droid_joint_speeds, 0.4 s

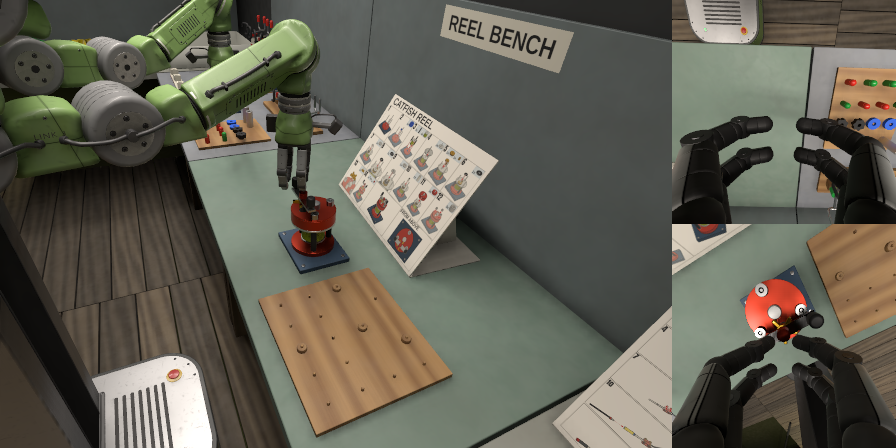R joints -17 -19 94 34 125 141 -100, 481 -77 186, 0 0 -100, -47 -88 0, 18, tips 18 -17 146, 18 17 147, -18 17 146, -18 -16 146. L joints 29 -15 84 47 111 158 -7, 448 399 204, 0 0 -100, 0 100 0, 22, tips 18 19 130, 18 -19 131, -18 -19 131, -18 19 131. Torso joints 774. Base. Camera 229 -758 588, 38 73 -57, 90 -43 6

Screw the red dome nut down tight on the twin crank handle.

[0.01, -0.03, -0.16, 0.11, 0.13, -0.16, 0.08, 0.86, 0.000, 0.000, 0.000, 0.000, 0.000, 0.000, 0.000, 0.000, 0.000, 0.000, 0.000, 0.000, 0.00, 0.00, 0.00, 0.00, 0.00, 0.00, 0.00, 0.83, 0.000, 0.000, 0.000, 0.000, 0.000, 0.000, 0.000, 0.000, 0.000, 0.000, 0.000, 0.000, 0.000, 0.000, 0.000, 0.000]
